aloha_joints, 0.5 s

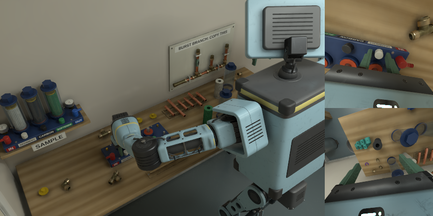R joints 109 65 -87 113 -82 99 -131, 402 -331 273, 0 1 -100, 0 100 1, 110. L joints 71 74 -78 85 83 -74 12, 415 535 50, 0 1 -100, 1 100 1, 37. Torso joints 508. Base. Camera -504 876 1190, 64 -39 -67, -54 -84 -2
[1.246, 1.289, -1.365, 1.491, 1.445, -1.293, 0.202, 0.34, 1.906, 1.132, -1.516, 1.968, -1.424, 1.722, -2.289, 1.00, 0.508, 0.000, 0.000, 0.000]

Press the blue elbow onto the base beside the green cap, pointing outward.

[1.289, 1.326, -1.327, 1.639, 1.439, -1.385, 0.247, 0.34, 1.905, 1.132, -1.517, 1.967, -1.425, 1.721, -2.290, 1.00, 0.508, 0.000, 0.000, 0.000]
